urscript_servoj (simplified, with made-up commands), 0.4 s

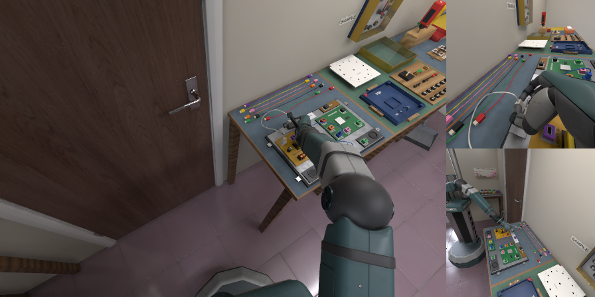R joints -66 66 68 -5 61, 351 735 29, -30 63 -72, 93 36 -7, 3, tips 19 34 107, 18 59 108, 6 44 66. Torso joints 640. Base. Head 77 58. Camera -45 240 743, 11 51 -85, 98 -22 0
servoj([-1.1468, 1.1484, 1.1806, -0.0924, 1.0676])
rq_move(248)
set_thumb([0.019, 0.034, 0.107])
set_index([0.018, 0.059, 0.108])
set_middle([0.006, 0.044, 0.066])
set_torso([0.640])
set_base([0.000, 0.000, 0.0000])
set_head([1.3499, 1.0187])

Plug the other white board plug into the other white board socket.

servoj([-1.1438, 1.1521, 1.2873, -0.3532, 1.0915])
rq_move(255)
set_thumb([0.019, 0.039, 0.104])
set_index([0.019, 0.054, 0.106])
set_middle([0.006, 0.044, 0.064])
set_base([0.000, 0.000, -0.0005])
set_head([1.3475, 1.0188])
